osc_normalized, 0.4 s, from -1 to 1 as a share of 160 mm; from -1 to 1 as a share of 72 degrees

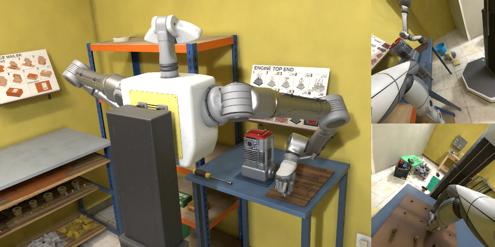R 464 -244 16, -4 -3 -100, -99 12 4, 0, tips 18 42 123, 19 61 124, 7 48 74, -11 44 66. L 311 359 116, 0 0 -100, -30 95 0, 74, tips 9 10 133, 16 -112 134, 6 -47 81, -11 -43 72. Base. Camera -827 -788 817, 73 61 -31, 62 -78 -8

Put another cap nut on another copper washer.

[0.007, 0.004, 0.089, -0.001, 0.001, 0.014, 1.00, 0.000, 0.006, -0.005, 0.000, -0.007, -0.004, 0.000, 0.001, -0.020, 0.000, 0.007, -0.026, 0.000, 0.000, 0.000, 0.000, 0.000, 0.000, -0.43, 0.000, 0.000, 0.000, 0.000, 0.000, 0.000, 0.000, 0.000, 0.000, 0.000, 0.000, 0.000, 0.000, 0.000, 0.000]
